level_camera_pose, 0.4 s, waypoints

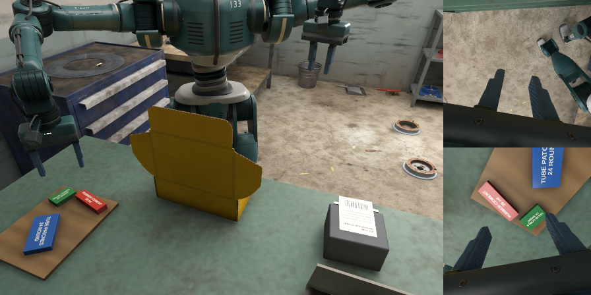R -395 445 602, -1 100 1, -91 0 -42, 77. L 273 279 839, 0 100 0, -79 0 61, 35. Base. Camera 592, 0 55 84, 100 0 0
R401611400499600501409500458077 L568570460500600500421500561035 B500500500

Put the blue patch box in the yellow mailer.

R389627385499600500403499474085
